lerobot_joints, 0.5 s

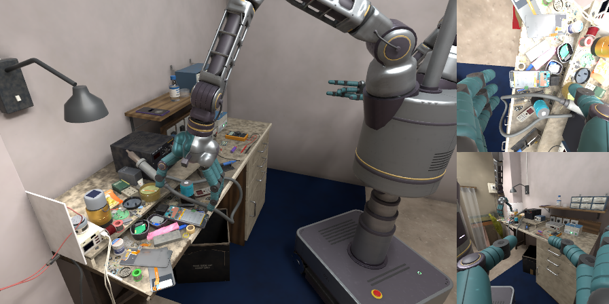R joints 53 65 17 100 35 74 -67, 500 -145 1032, 0 100 1, 100 0 0, 74, tips 0 -53 232, 37 161 210, 0 50 235, -37 164 207. L joints 59 41 -40 96 65 30 98, 94 942 925, 9 22 -97, 56 80 23, 174, tips 0 102 232, 37 -100 235, 0 -99 234, -37 -100 235. Torso joints 240. Camera -702 1115 1503, 81 -34 -47, -39 -92 -1
{"right_j1.pos": 53.4, "right_j2.pos": 65.2, "right_j3.pos": 16.8, "right_j4.pos": 99.7, "right_j5.pos": 34.6, "right_j6.pos": 73.6, "right_j7.pos": -67.1, "right_grip.pos": 37, "right_thumb_x.pos": 0.0, "right_thumb_y.pos": -53.0, "right_thumb_z.pos": 231.8, "right_index_x.pos": 36.8, "right_index_y.pos": 161.1, "right_index_z.pos": 209.5, "right_middle_x.pos": 0.0, "right_middle_y.pos": 49.5, "right_middle_z.pos": 234.7, "right_ring_x.pos": -36.8, "right_ring_y.pos": 164.2, "right_ring_z.pos": 206.7, "left_j1.pos": 59.3, "left_j2.pos": 41.2, "left_j3.pos": -40.0, "left_j4.pos": 95.6, "left_j5.pos": 64.6, "left_j6.pos": 29.6, "left_j7.pos": 98.0, "left_grip.pos": 86, "left_thumb_x.pos": 0.0, "left_thumb_y.pos": 102.3, "left_thumb_z.pos": 232.0, "left_index_x.pos": 36.8, "left_index_y.pos": -99.5, "left_index_z.pos": 234.6, "left_middle_x.pos": 0.0, "left_middle_y.pos": -99.5, "left_middle_z.pos": 234.3, "left_ring_x.pos": -36.8, "left_ring_y.pos": -99.8, "left_ring_z.pos": 234.5, "t1.pos": 240.3}

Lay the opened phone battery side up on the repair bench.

{"right_j1.pos": 53.3, "right_j2.pos": 65.1, "right_j3.pos": 16.8, "right_j4.pos": 99.7, "right_j5.pos": 34.6, "right_j6.pos": 73.5, "right_j7.pos": -67.1, "right_grip.pos": 37, "right_thumb_x.pos": 0.0, "right_thumb_y.pos": -52.5, "right_thumb_z.pos": 231.7, "right_index_x.pos": 36.9, "right_index_y.pos": 165.0, "right_index_z.pos": 205.7, "right_middle_x.pos": 0.0, "right_middle_y.pos": 50.2, "right_middle_z.pos": 235.0, "right_ring_x.pos": -36.9, "right_ring_y.pos": 164.4, "right_ring_z.pos": 205.9, "left_j1.pos": 58.0, "left_j2.pos": 39.5, "left_j3.pos": -42.7, "left_j4.pos": 95.4, "left_j5.pos": 61.4, "left_j6.pos": 32.2, "left_j7.pos": 100.6, "left_grip.pos": 87, "left_thumb_x.pos": 0.0, "left_thumb_y.pos": 102.4, "left_thumb_z.pos": 231.9, "left_index_x.pos": 36.9, "left_index_y.pos": -100.3, "left_index_z.pos": 234.4, "left_middle_x.pos": 0.0, "left_middle_y.pos": -100.6, "left_middle_z.pos": 234.1, "left_ring_x.pos": -36.9, "left_ring_y.pos": -100.8, "left_ring_z.pos": 234.3, "t1.pos": 240.2}
